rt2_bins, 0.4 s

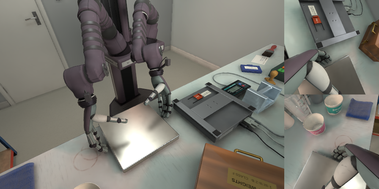R 672 -564 64, 54 50 -68, -2 -80 -60, 114, tips 15 -25 137, 21 109 140, 4 109 140, -13 110 136, -28 111 118. L 689 -359 73, 39 -79 -48, -30 -60 74, 114, tips 15 25 137, 21 -109 140, 4 -109 140, -12 -110 136, -28 -111 118. Camera 1039 -691 551, -62 46 -63, 64 76 -7

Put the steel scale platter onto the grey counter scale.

0 129 135 127 128 128 128 0 128 128 128 128 128 128 128 128 128 128 128 128 128 128 128 127 122 127 128 128 128 0 128 128 128 128 128 128 128 128 128 128 128 128 128 128 128
